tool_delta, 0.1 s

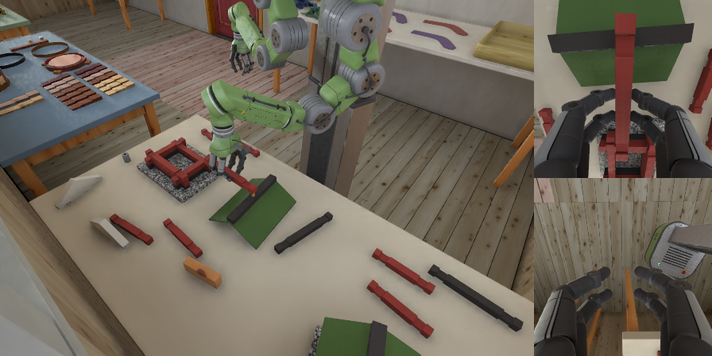R -121 647 1426, 0 100 0, 76 0 -65, 33, tips 19 -25 146, 18 24 146, -18 24 147, -18 -24 147. L -116 636 677, 1 100 -1, -65 -1 -76, 16, tips 18 16 146, 18 -16 146, -18 -16 146, -18 16 146. Base. Camera 756, 0 70 72, 100 0 0

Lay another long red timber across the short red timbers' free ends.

R500500500500500500501t500500500i500500500m500500500r500500500 L435487500500498499485t500487494i500519492m500518492r500482492 B500500500
